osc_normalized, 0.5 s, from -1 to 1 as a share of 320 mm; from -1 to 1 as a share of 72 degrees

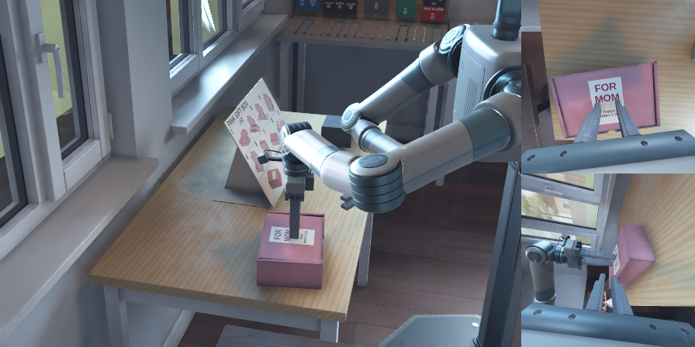R 432 54 128, 79 60 -15, -12 -8 -99, 15. L 577 138 93, 0 0 -100, -13 -99 0, 34. Base. Camera 710 1653 1000, -3 -90 -44, -100 3 0

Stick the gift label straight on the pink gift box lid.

[-0.002, 0.000, 0.001, 0.000, 0.000, 0.000, 0.76, -0.025, 0.005, -0.035, 0.000, 0.000, 0.000, 0.47, 0.000, 0.000, 0.000]
